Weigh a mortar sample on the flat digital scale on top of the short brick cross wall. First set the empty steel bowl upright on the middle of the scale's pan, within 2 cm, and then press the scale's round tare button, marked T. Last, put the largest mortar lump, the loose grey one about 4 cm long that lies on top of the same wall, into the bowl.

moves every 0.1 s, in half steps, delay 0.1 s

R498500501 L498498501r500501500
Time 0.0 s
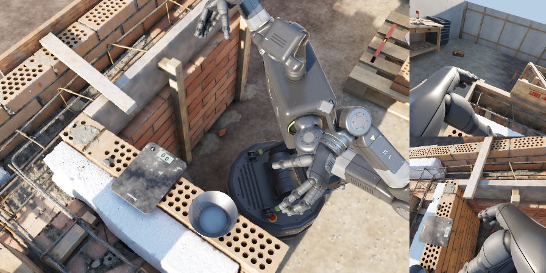C558 R497685453483567428429543556096t515488623i521606624m504606625r487607622l472604602e509685536 L537695337418556486496518598096t515512623i521394624m504394625r487393622l472396602e629722337

L498504501498504500500t500494501i500506501m500506500r500506500l500504502
L496512501492510498500t500489501i500511501m500512500r500512500l500509504
L491522502486516497500t500488501i500512501m500512500r500512500
L489530502483522496500t500487500i500512500m500512500r500512500
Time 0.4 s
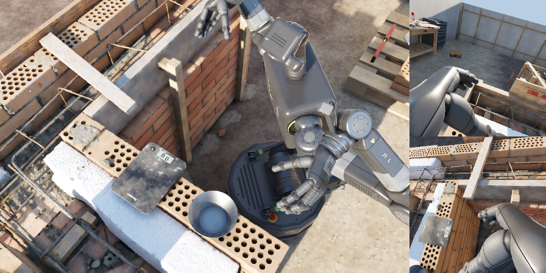C558 R497685453483567428429542556096t515488623i521606624m504606625r487607622l472604602e509685536 L536697337418556488500521598086t515504624i521403626m504402625r487402622l472402605e628725336

L487536501478526497500t500494501i500502500m500501500r500506500l501505503
L485540501476528496500t501480500i500510500m500506500r500505500l501506503
L485540501477530494500t500498500i500503500
R499498504 L487540503477530494500t500488499i500506500
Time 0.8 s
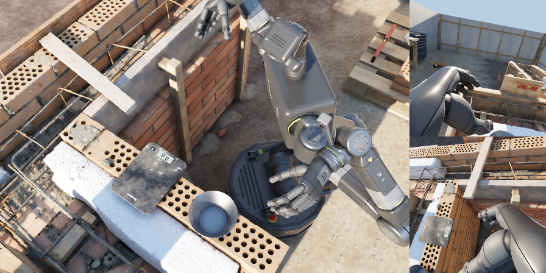C558 R497685453483567428429542556096t515488623i521606624m504606625r487607622l472604602e509685536 L534705337418556495519536592062t516488625i521413626m504410625r488411622l473408608e624740329

L487540503475530494500t499507499i500498500
L487540503476530496500
L485542501476530496500
L485540501476530496500
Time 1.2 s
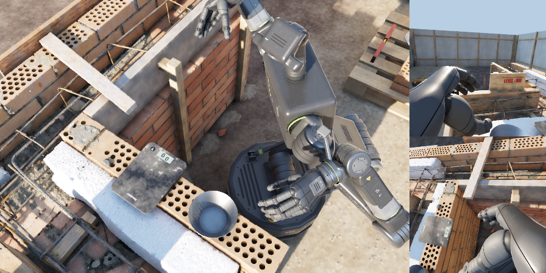C558 R497685453483567428429543556096t515488623i521606624m504606625r487607622l472604602e509685536 L531713338419559503539549578064t515492624i521413626m504413625r488412622l473410609e627755332

L485540501477528494500
L487540503477530494500
L487540503477530494500
L487540501474530496500e494544515
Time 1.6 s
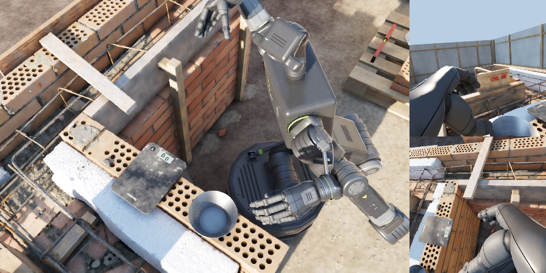C558 R497685453483567428429542556096t515488623i521606624m504606625r487607622l472604602e509685536 L529722338422562510555559559065t515493624i521413626m504413625r488412622l473410609e630766338

L485540501474530496500e491540510
L485538503474530496500e488536505
L485540503476528496500e488530505
L485538503476528496500e485526501
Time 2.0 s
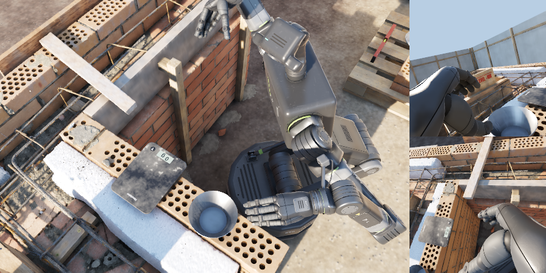C558 R497685453483567428429542556096t515488623i521606624m504606625r487607622l472604602e509685536 L527731338427566514567566535065t515493624i521413626m504413625r488412622l473410609e628774340

L485540503475530494500
L485540503475530494500
L485540503477530494500
L487538503476530496500
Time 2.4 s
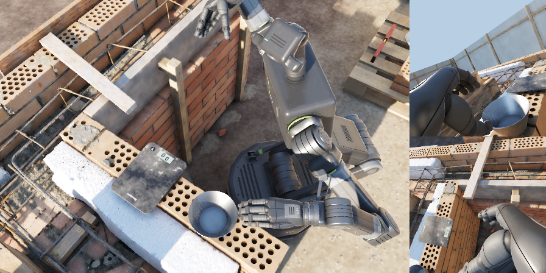C558 R497685453483567428429542556096t515488623i521606624m504606625r487607622l472604602e509685536 L524739338432571518573567509065t515493624i521413626m504413625r488412622l473410609e625779340

L487536503476528496500
L487532503478524497500
L489526503483520496500
L493520502486516497500
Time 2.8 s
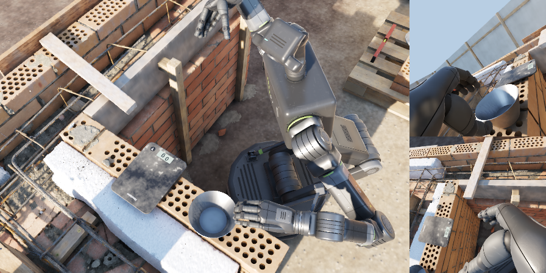C558 R497685453483567428429542556096t515488623i521606624m504606625r487607622l472604602e509685536 L522747338437576519574565485065t515493624i521413626m504413625r488412622l473410609e622781338

L495512503492510498500
L498504501496504499500
hold
L500498502
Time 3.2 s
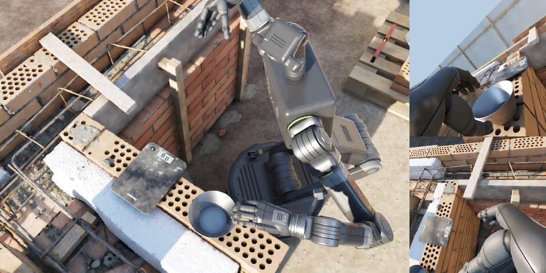C558 R497685453483567428429542556096t515488623i521606624m504606625r487607622l472604602e509685536 L521749338439577519574563477065t515493624i521413626m504413625r488412622l473410609e621781337

hold
hold
hold
L497498503
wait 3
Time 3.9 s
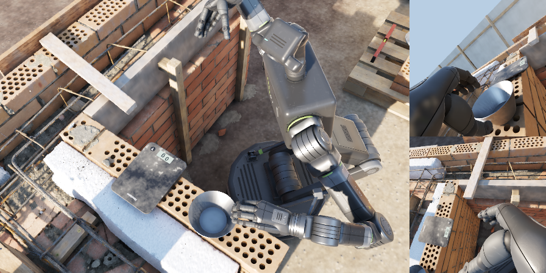C558 R497685453483567428429543556096t515488623i521606624m504606625r487607622l472604602e509685536 L521749339440577519574563477065t515493624i521413626m504413625r488412622l473410609e621780337

L491514504t500496500i500502500m500503500r500503500l500502500e497512505
L482530506t500494500i500504500m500505500r500505500l500504500
L473546508m500505500r500505500l500504500
L471556509t500495500i500504500m500505500r500505500l500504500
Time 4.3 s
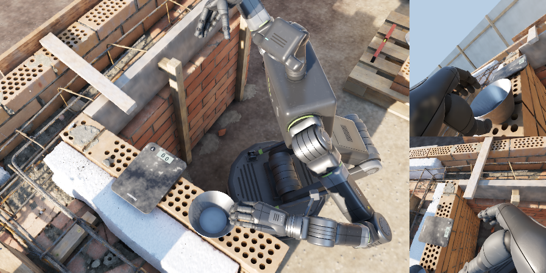C558 R497685453483567428429542556096t515488623i521606624m504606625r487607622l472604602e509685536 L519753339439577519574563477058t515489624i521416626m504416625r488416622l473414609e621782338

L471554509t500495500i500504500m500505500r500505500l500505500
L475546508i500504500m500505500r500505500e500514510
L480536507t500496500i500505500m500505500r500505500l500504500
L485526504t500497500i500505500m500505500r500505500l500504500
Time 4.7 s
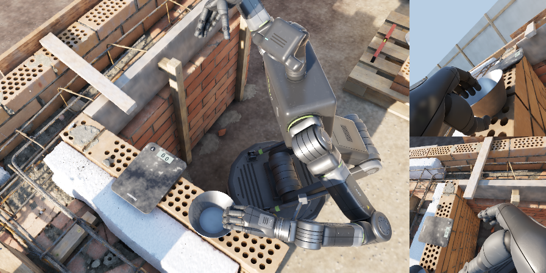C558 R497685453483567428429543556096t515488623i521606624m504606625r487607622l472604602e509685536 L513764341440578519574563477048t515484624i521420626m504422625r488421622l473419609e622784340

Lt500497500i500505500m500505500r500505500l500504500
L498502501t500497500i500506500m500505500r500505500l500504500
Lt500496500i500506500m500505500r500505500l500504500
Li500506500m500505500r500505500l500504500
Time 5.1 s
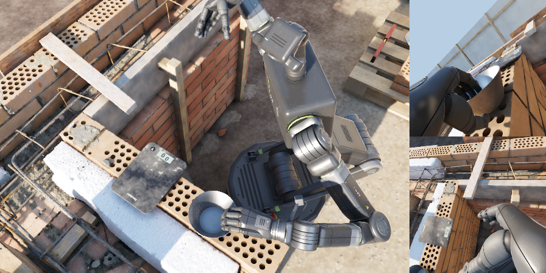C558 R497685453483567428429542556096t515488623i521606624m504606625r487607622l472604602e509685536 L512767341439577518574563477038t515481624i521427626m504429625r488428622l473424609e622785341

Lt500496500i500506500m500505500r500505500l500504500
Lt500496500i500506500m500505500r500505500l500505500
Rt509505502i500504498m500501500 Lt500496500i500506500m500505500r500505500l500505500
Rt540529500i501512494m500511498r500505499l500501499 Lt500496500i500507500m500505500r500505500l500505500
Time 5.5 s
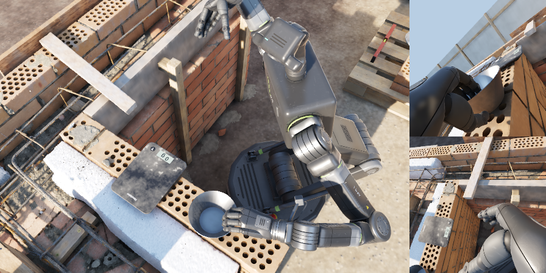C558 R497685453483567428429542556096t515488623i521606624m504606625r487607622l472604602e509685536 L512767341440577518574563477027t515476624i521434626m504435625r488434622l473430609e622785341

Rt559560485i504528483m500526493r498515494l497504497 Lt500496500i500507500m500505500r500505500l500505500
Rt548584465i505536474m500535486r497524488l493512491 Lt500496500i500507500m500505500r500505500l500505500
Rt506588453i505529476m501530483r496526484l489518485 Lt500496500i500507499m500505500r500505500l500505500
Rt482561464i502513487m501518488l491516485 Lt500496500i500507499m500505500r500505500l500500499
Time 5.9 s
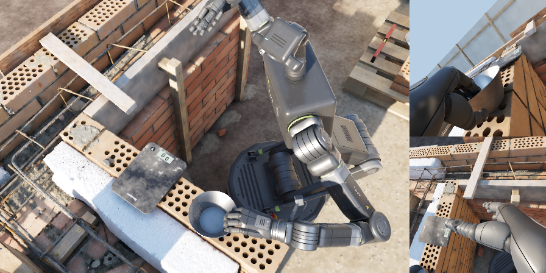C558 R497685453483567428429542556064t580557602i525635606m504638616r485626613l468610598e509685536 L512767341439577519574563477015t515472624i521443626m504441626r488440622l473436609e622785341

Rt483528483m500511490l494510488 Lt500495500i500506500m500505500r500505500l500499500
Rt490507498i498495505m500502498l498503496 Lt500495500m500506500r500505500
Rt496492507i493473520m499470517r500486509l499500500 Lt500495500i500501500r500505500
Rt490478512i491442526m499423516r502446516l503471516 Lt500495500i500500499r500502500
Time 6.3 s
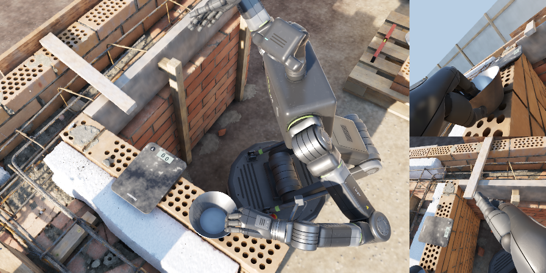C558 R497685453483567428429543556027t561600577i525636605m504650606r483638605l461621587e509685536 L512767341439577518574563477004t515466624i521448626m504448626r488446622l473435609e622785341

Rt481464510i493422517m501401479r506411490l512432508 Lt500499500i500503499
Rt469455498i498436504m503427451r506422457l516422478 Lt500495498i500504499m500501499r500501499l500501500
Rt473464494r500456452l512448460
Ri501488497m501495480r500489469l507483466 Li500502499
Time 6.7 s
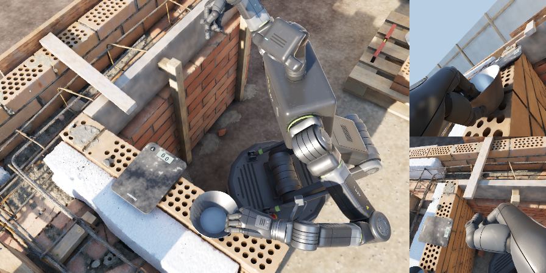C558 R497685453483567428429543556000t535560586i517556627m506545585r488544587l472544585e509685536 L512767341440577518574563477001t515466624i521450625m504450625r487447622l472436609e622785341

Rt491490498i500496499r502498490l503498487
Rt496498498r501500494l501500495 Li500503499
Rt498498498l500501496 Lt501484495i499509497m500503499r500502499l500501500
L500490502t504470486i498518492m500507496r501504498l500502500
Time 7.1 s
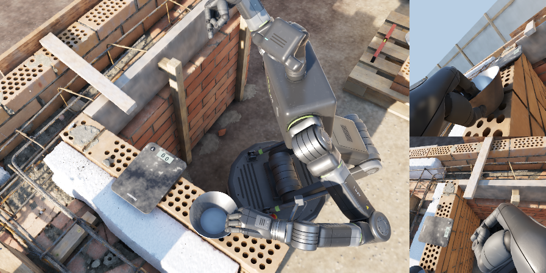C558 R497685453483567428429542556000t522545582i517549625m506543575r490540567l478538562e509685536 L512767341440578518574563477000t515465624i522450626m504450625r487447622l472436609e622785341

L500478502t506460478i497524488m501510495r501506497l500503499
L500464502
L500454502i498525487l500502500
L500454502t504462479m499509495r501503499
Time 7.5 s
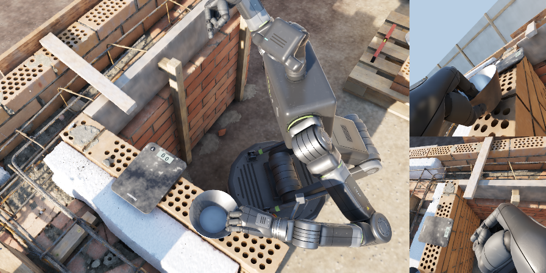C558 R497685453483567428429542556000t521544580i517548625m506543575r490540566l478539559e509685536 L512762341440578518574563477000t516463623i521450626m507452624r488449621l472439608e621783339

L500460502e486488482
L500474502l501502500
hold
hold
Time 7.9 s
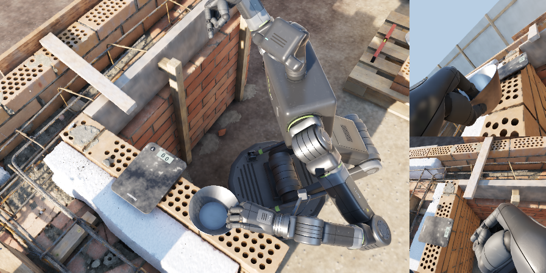C558 R497685453483567428429542556000t521544580i517548625m506543575r490540566l478539559e509685536 L512756341440578518574563477000t516463624i521450625m508452624r488448621l473441609e619780335

Lt504462478m497510494l500502500
hold
L492498506
L477496519500496500500
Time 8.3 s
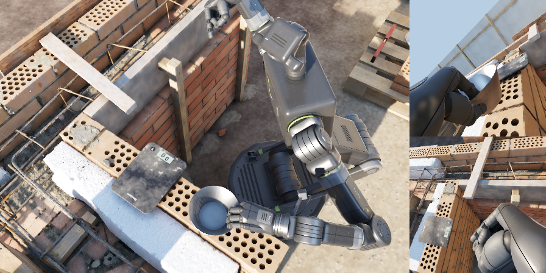C558 R497685453483567428429543556000t521544580i517548625m506543575r490540566l478539559e509685536 L512756341440578518574563477000t517463623i521450626m507452624r488449621l473442609e619780335

L455496532500492498500l501502499
L436496544499490498500e475450459
L423496554499488496500e457436447
L415494562499486496500e439426438
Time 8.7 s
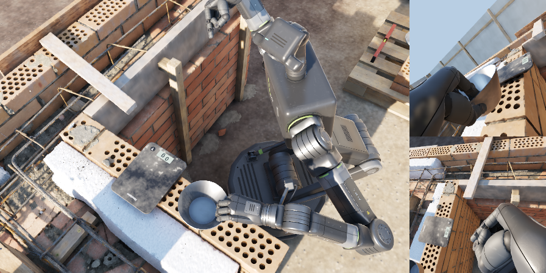C558 R497685453483567428429543556000t521544580i517548625m506543575r490540566l478539559e509685536 L502756347440579515576562481000t517463623i521450626m507452624r488449621l474444608e616774330

L410492565499484498500r500503499l500499500e415418436
L410494565499484498500
L410492567499484498500
L410492565499484498500
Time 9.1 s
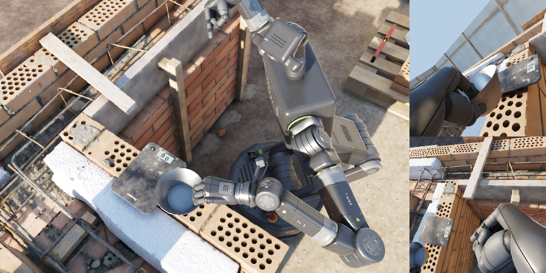C558 R497685453483567428429543556000t521544580i517548625m506543575r490540566l478539559e509685536 L484755360442581509580559489000t517463623i521450626m507452624r488449621l474443608e600758317

L410492565499484498500m498511493l499500500
L413494561500484498500
L420494557500484500500
L433496548498486500500m500509495e390430523
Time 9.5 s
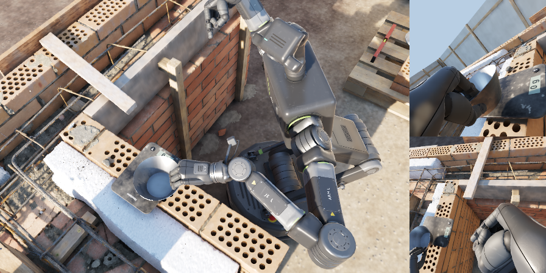C558 R497685453483567428429543556000t521544580i517548625m506543575r490540566l478539559e509685536 L467755372444583503583556497000t516463623i521450626m505453624r488449621l473442609e573736313

L447500539498490500500e411446528
L463508526498492500500e437468522
L477518517t504462479m501507496
L487524511500498500500
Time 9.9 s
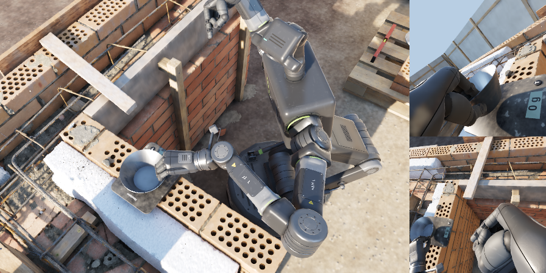C558 R497685453483567428429543556000t521544580i517548625m506543575r490540566l478539559e509685536 L456757379444583498583556502000t516463623i521450626m503453624r488449621l473442609e554725318

L494524507
L499522504
L501518502
hold
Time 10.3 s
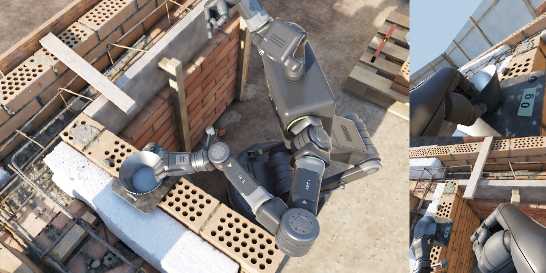C558 R497685453483567428429543556000t521544580i517548625m506543575r490540566l478539559e509685536 L455762380445583498583555503000t516463623i521450626m503453624r488449621l473442609e550726319

hold
hold
hold
hold
